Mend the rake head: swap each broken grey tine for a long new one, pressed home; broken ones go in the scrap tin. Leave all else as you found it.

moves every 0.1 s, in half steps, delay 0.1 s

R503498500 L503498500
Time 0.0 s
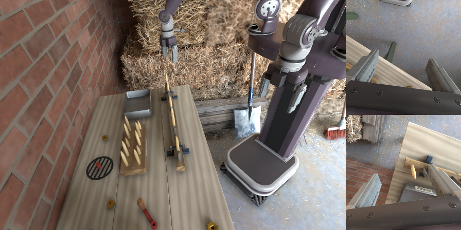C542 R486620505500600500556500417094e536515498 L578605374501600501556500417094e616492391

hold
R504498501
R506496502 B502501500
R506496505 B503501500
R506498505 B503501500
R506498505 B504501500
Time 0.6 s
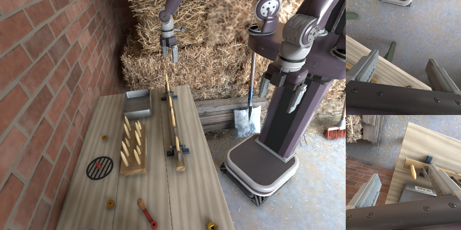C542 R487620505500600500556500417094e536515497 L578605373501600501556500417094e616492390

R509496509 B505501500
R510496510 B506501500
R512498511 B506502500
R512498511 B507503500
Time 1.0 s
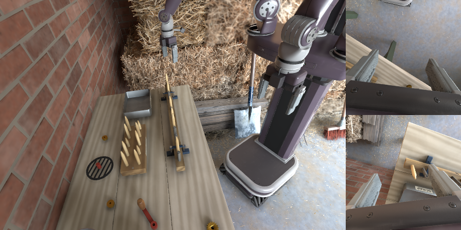C542 R486620506500600500556500417094e535514497 L577605372501600501556500417094e615492389

R515498511 B508503500
R515498511 B509502500
R514498515 B509502500
R514498518 B509503500
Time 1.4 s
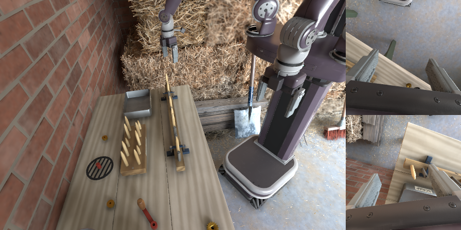C542 R487620505499600500556500417094e534513495 L574605369500600501556500417094e612492386

R517498517 B510503500
R518496516 B511503500
R517496517 B512503500
R518498520 B513504500
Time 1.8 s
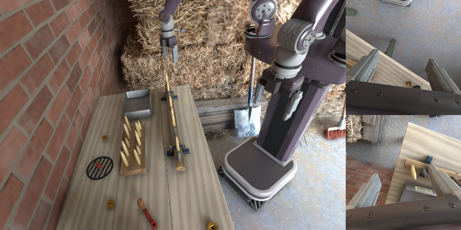C542 R487620506500600500555500417094e533512494 L571605365501600501556500417094e609492382

R519498521 B513504500
R522498521 B513504500
R522496521 B513504501
R522496524 B514504501
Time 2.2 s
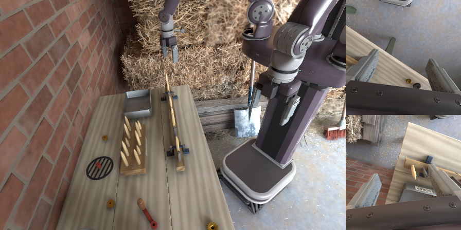C542 R487620506500600500556500417094e531511492 L567605360501600501556500417094e605492378

R522498524 B514504500
R521498522 B515504500
R522498524 B515505500
R522498524 B515505500
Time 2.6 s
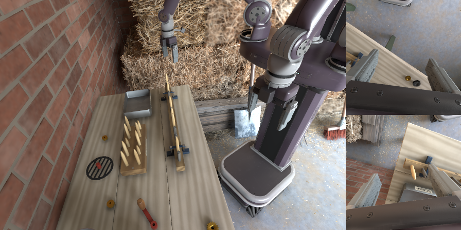C542 R487620506500600500556500417094e529510490 L563605355501600501556500417094e601492373

R524496525 B516504500
R526496526 B516504500
R523498526 B516505500
R524498525 B516505500
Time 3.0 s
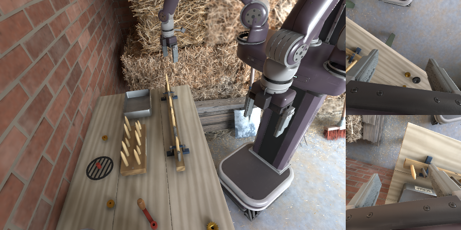C542 R487620506499600500556500417094e527509488 L559605350500600501556500417094e596492367

R526498526 B516505500
R524498525 B516505500
R523496526 B517505500
R523496526 B516504500
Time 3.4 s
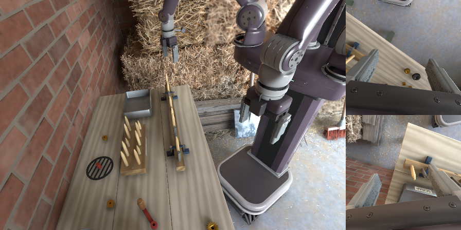C542 R487620505500600500556500417094e524508486 L554605344501600501556500417094e592492361

R524498525 B516504500
R526498526 B516505500
R526498526 B516505500
R524498525 B516505501
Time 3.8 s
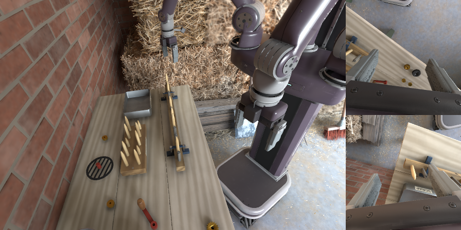C542 R487620506500600500556500417094e522507483 L549605339501600501556500417094e587492355

R521498525 B516505501
R522498524 B515504500
R522498524 B515504500
R521498525 B515504500
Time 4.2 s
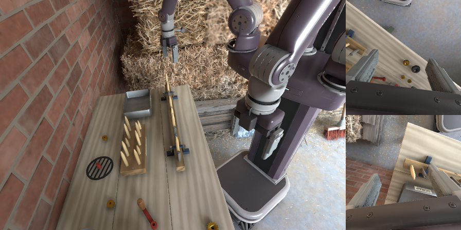C542 R487620505500600500556500417094e520507481 L544605332501600501556500417094e582492350

R521498522 B514504500
R522496521 B514504500
R522496521 B514504500
R519498521 B513504500
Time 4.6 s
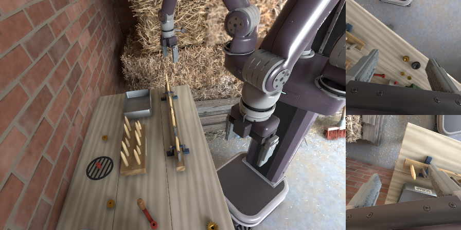C542 R487620506500600500556500417094e518507479 L540605327501600501556500417094e578492345

R518500520 B512504500
R519498518 B512504500
R517496517 B511503500
R517498517 B510503500
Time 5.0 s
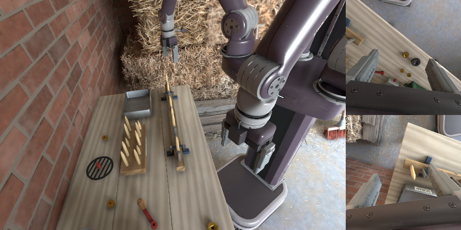C542 R487620505500600500556500417094e517507477 L536605323501600501556500417094e574492340

R515498516 B510503500
R515498516 B510503500
R515498513 B509503500
R512498511 B508502500
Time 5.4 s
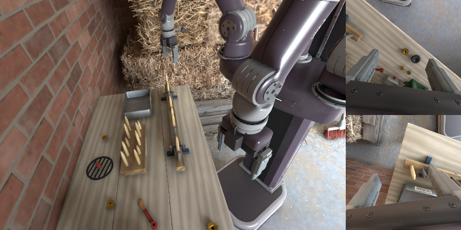C542 R487620506500600500556500417094e516507475 L533605320501600501556500417094e571492336

R512498511 B507502500
R512498511 B507502500
R510498510 B506502500
R510498507 B505501500
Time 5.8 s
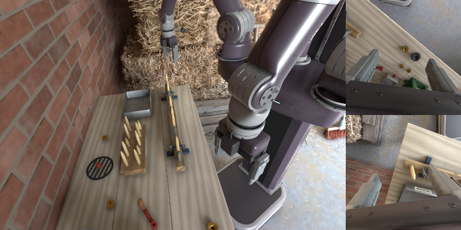C542 R487620506500600500556500417094e515507474 L531605317501600501556500417094e569492334

R508498506 B505501500
R508498506 B504501500
R506498505 B503501500
hold
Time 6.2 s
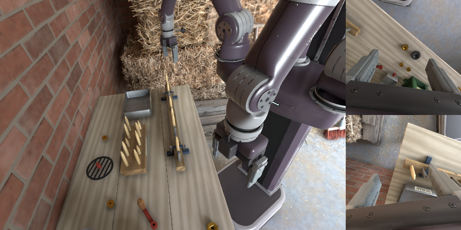C542 R487620506500600500556500417094e514508473 L529605315501600501556500417094e567492332

R504498501 B501501500
hold
hold
hold
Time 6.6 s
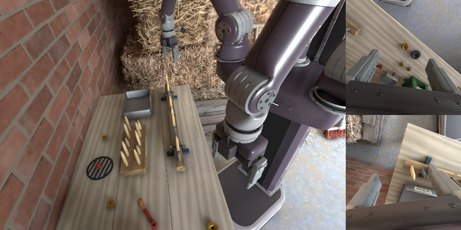C542 R487620505500600500556500417094e514508473 L529605314501600501556500417094e567492331

hold
R500500493500504500492 L511500495
R497502483500508500473 L521500491
R495502472500514500500 L535498486
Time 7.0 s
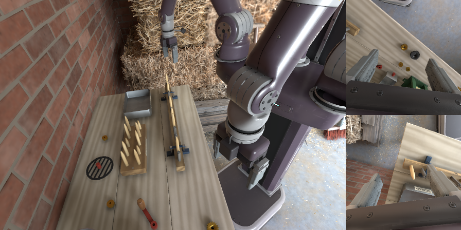C542 R487620504500600500554500416073e514508473 L530605314500600501556500417094e568492331

R493504463500522500477 L548500481
R490506456500526500500 L556500477
R490508453500528500483 L559500476
R490510453500530500500 L559498476
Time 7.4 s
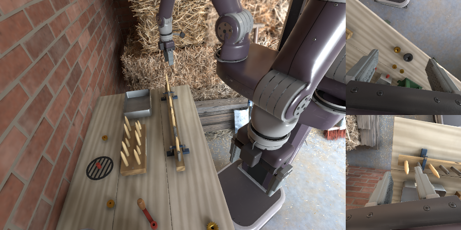C542 R485622496500600500539500408030e512507469 L541605309500600501556501417094e573490330

R490508453499528502500 L561500477
R490508456499526502500 L558500478
R490506459500524500500 L552500479
R493504468500516500500 L539500484
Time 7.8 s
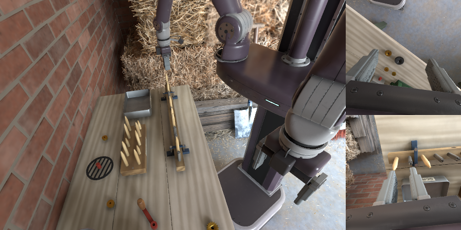C542 R482624487500600500520500402027e508507465 L552605305500600501556501417094e580488328

R497502480499510502500 L525498489
R499500492 L514498495
hold
R501498498500500500500
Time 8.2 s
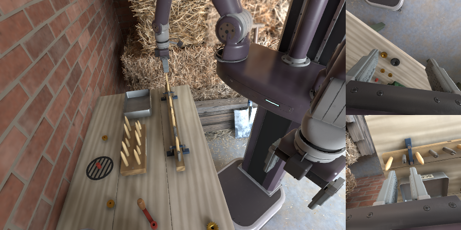C542 R481625483500600500511500401027e507507462 L557605302500600501556501417094e583488327

L501500498
hold
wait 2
R503498500 L504498498
hold
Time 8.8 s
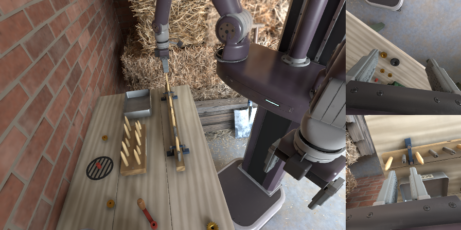C542 R480625482500600500511500401027e507507462 L557605302500600501556500417094e582488327

R503496500
hold
R503498500
hold
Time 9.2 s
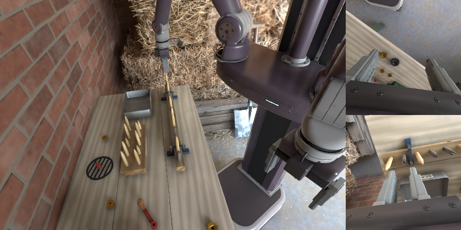C542 R481625482500600500511500401027e507507462 L558605302500600501556500417094e583488327

R501508498
R502526497
R502552497
R501578498
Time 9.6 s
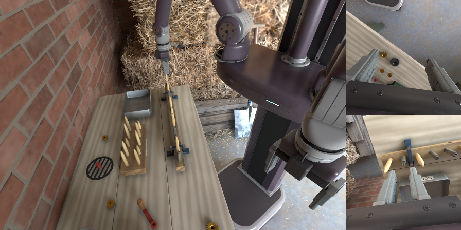C542 R481629482500600500511500401027e506509463 L558605302500600501556500417094e583488327

R501590498
R504588498
R504570498
R504544498
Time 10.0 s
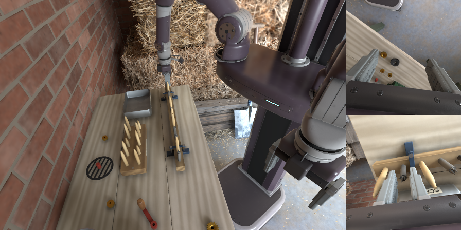C542 R481649482500600499511499401027e499524469 L557605302500600501556500417094e583488327

R502522497
hold
hold
hold
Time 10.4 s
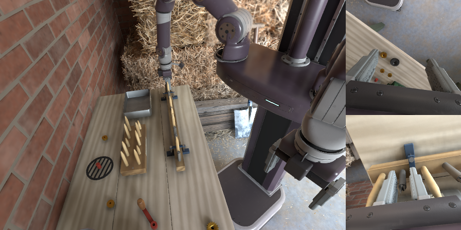C542 R481653482500600500511500401027e497530470 L558605302500600501556500417094e583488327

R502498501500500500473
hold
hold
hold
hold
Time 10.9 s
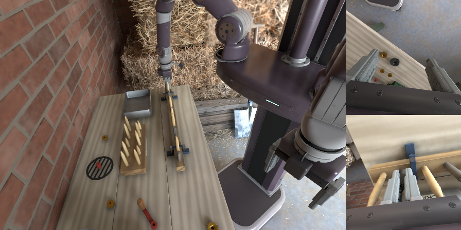C542 R481653482500600500511500401012e497530470 L557605302500600501556500417094e583488327

hold
R504486498
R503472500
R501454498
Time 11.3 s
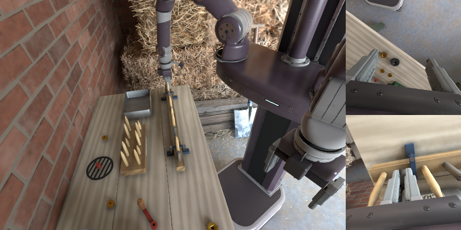C542 R481651482500600500511500401012e497529470 L557605302500600501556500417094e583488327

R495446496
R476448492
R452460488
R428478480
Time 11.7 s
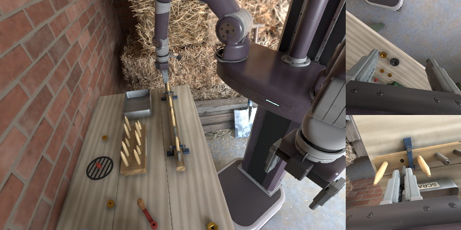C542 R477641481500600500511500401012e499520466 L558605302500600501556500417094e583488327

R412496471
R407508465502500494500
R412514461501500488500
R424510462502500484500
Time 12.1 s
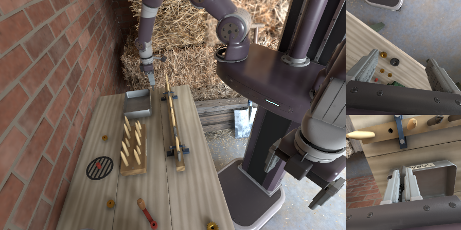C542 R460640476503600500511500401012e490524459 L557605302500600501556500417094e583488327

R437506467503500482500
R452502475502500484500
R467500481501500488500
R484498488502500494500
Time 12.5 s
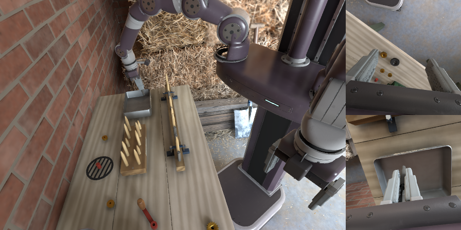C542 R444642468518598502511500401012e481536452 L557605302500600501556500417094e583488327

hold
hold
hold
R502522501
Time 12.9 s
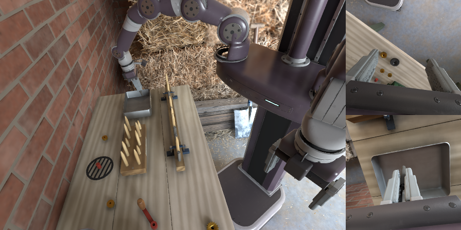C542 R442642467519598502511500401012e479538451 L557605302500600501556500417094e583488327

R502546501
R503548500
R503538500499500502515
R503520500
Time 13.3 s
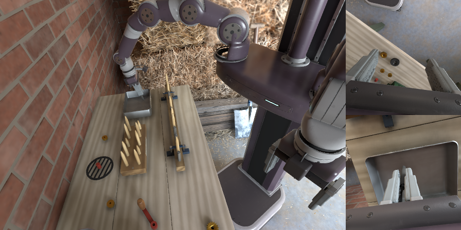C542 R442651467520598502511500401012e478545451 L557605302500600501556500417094e583488327

hold
hold
hold
hold
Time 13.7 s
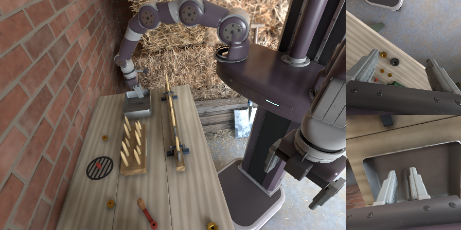C542 R442653468519598502511499401027e477548452 L557605302500600501556500417094e583488327

R500488483500500503500
R498478462500500507500
R495470442500500510500
R494462427499500512500
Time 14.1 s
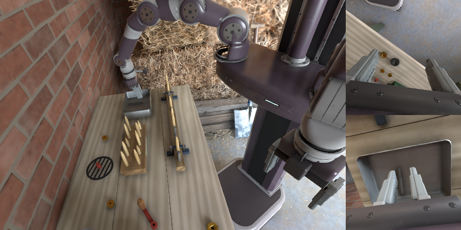C542 R441650462516599502511500401027e477544449 L557605302500600501556500417094e583488327

R493456414497498515500
R492454405497498515500
R491456400498500513500
R491458400497500510500
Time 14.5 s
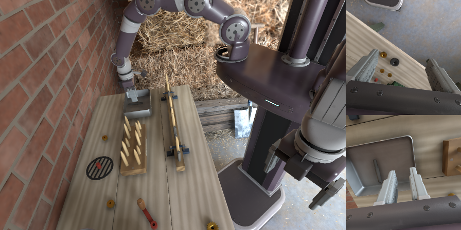C542 R439641442505600501512501401027e479532438 L557605302500600501556500417094e583488327

R493462401497500508500
R493466401
R493474407
R495484418
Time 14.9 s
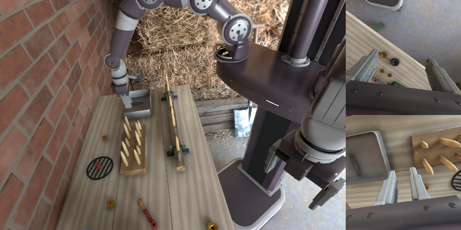C542 R436633420500600501512501401027e482524425 L557605302500600501556500417094e583488327

R497494436
R500500453
R499502474
hold
